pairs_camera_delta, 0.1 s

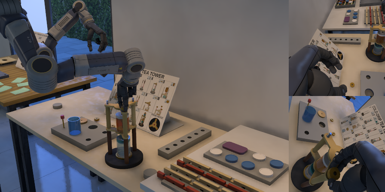R -77 39 1351, 2 94 35, -27 -33 90, 20, tips 15 28 124, 24 63 126, 6 63 125, -9 40 58, -21 40 52. L -240 -231 1723, -10 99 -7, -96 -8 26, 32, tips 15 -24 124, 24 -70 125, 6 -70 125, -10 -40 66, -21 -39 60. Base. Camera 772, -2 -94 -35

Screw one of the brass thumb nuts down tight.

R: position x=+1 y=+0 z=-1 rotation rx=+0.5 ry=+23.9 rz=+8.9 grip=-15 thumb thumb_x=+2 thumb_y=+12 thumb_z=-3 index index_x=-2 index_y=-9 index_z=-3 middle middle_x=+0 middle_y=-7 middle_z=-3 ring ring_x=-1 ring_y=+1 ring_z=-2 little little_x=+0 little_y=+1 little_z=-1 | L: position x=+0 y=+0 z=+0 grip=+1 index index_x=+0 index_y=-1 index_z=+0 middle middle_x=+0 middle_y=+1 middle_z=+0 ring ring_x=+0 ring_y=+0 ring_z=-1 little little_x=+0 little_y=+0 little_z=+0
